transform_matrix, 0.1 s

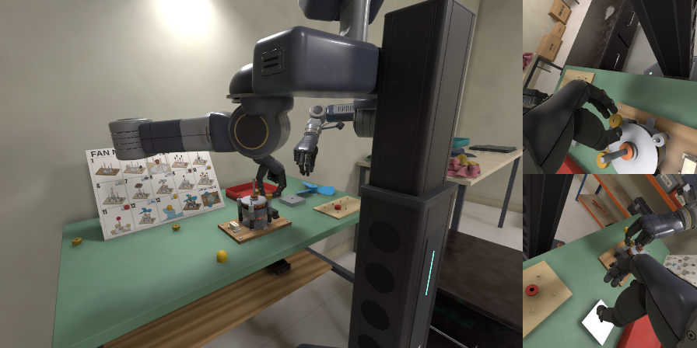R 319 -194 152, 0 0 -100, -34 94 0, 40, tips 15 19 124, 24 74 125, 6 74 125, -10 41 66, -21 39 59. L 281 29 122, 12 5 -99, 65 76 11, 22, tips 16 -26 124, 23 -63 125, 5 -63 125, -10 -41 57, -22 -41 52. Base. Camera -312 503 388, 78 -58 -26, -60 -80 -2
right matrix: -0.941 -0.339 0.000 0.319 -0.339 0.941 0.000 -0.194 0.000 0.000 -1.000 0.152; gripper: 0.040; thumb: 0.015 0.019 0.124; index: 0.024 0.074 0.125; middle: 0.006 0.074 0.125; ring: -0.010 0.041 0.066; little: -0.021 0.039 0.059
left matrix: -0.755 0.645 0.116 0.281 0.653 0.756 0.048 0.029 -0.057 0.112 -0.992 0.122; gripper: 0.022; thumb: 0.016 -0.026 0.124; index: 0.023 -0.063 0.125; middle: 0.005 -0.063 0.125; ring: -0.010 -0.041 0.057; little: -0.022 -0.041 0.052
base: 0.000 0.000 0.000

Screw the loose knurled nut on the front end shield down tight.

right matrix: -0.941 -0.339 0.000 0.319 -0.339 0.941 -0.001 -0.194 0.000 -0.001 -1.000 0.151; gripper: 0.039; ring: -0.010 0.041 0.065; little: -0.021 0.039 0.060
left matrix: -0.967 0.241 0.085 0.282 0.248 0.965 0.087 0.029 -0.061 0.105 -0.993 0.122; gripper: 0.023; index: 0.023 -0.064 0.125; middle: 0.005 -0.064 0.125; ring: -0.010 -0.041 0.058; little: -0.021 -0.041 0.053
